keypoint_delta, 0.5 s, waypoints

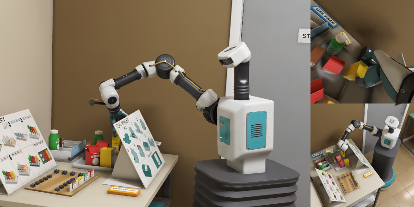R -166 456 2063, 12 99 -3, 23 0 97, 49, tips 15 14 124, 23 78 125, 6 78 125, -10 41 57, -21 41 52. Base. Camera 1470, 1 14 99, 100 -5 0

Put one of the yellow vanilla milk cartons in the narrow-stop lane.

R500446509480499512512499466t501517498i499491499m500491498r500501499l500501499 B500500500
